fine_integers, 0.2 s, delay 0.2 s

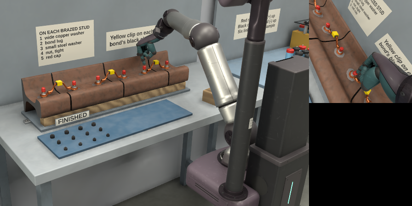R 686 -52 947, 0 0 -100, 86 50 0, 0, tips 21 44 81, 18 47 124, 6 44 74, -10 40 66, -22 39 60. Base. Camera -712 1003 1539, 71 -57 -41, -61 -79 4
68582,-5240,94675,15651,27230,-24,0,2105,4376,8054,1777,4693,12429,620,4372,7434,-986,3985,6644,-2230,3901,5997,0,0,0

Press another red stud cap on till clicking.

68484,-5236,93514,15643,27222,-27,0,2154,4376,8027,1769,4743,12469,622,4372,7425,-995,4003,6654,-2215,3860,6042,-17,-11,-3
